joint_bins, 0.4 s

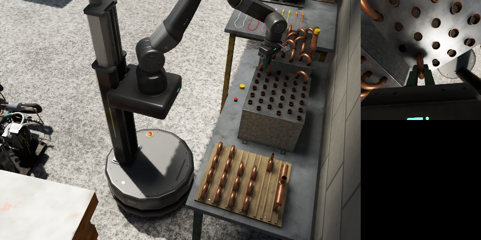R joints -32 44 77 0 59 -117, 556 241 236, -1 0 -100, -51 -86 0, 14. Torso joints 492. Base. Camera 601 -1128 1254, -23 64 -73, 94 33 0

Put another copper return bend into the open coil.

127 131 130 127 124 129 0 128 128 128 128
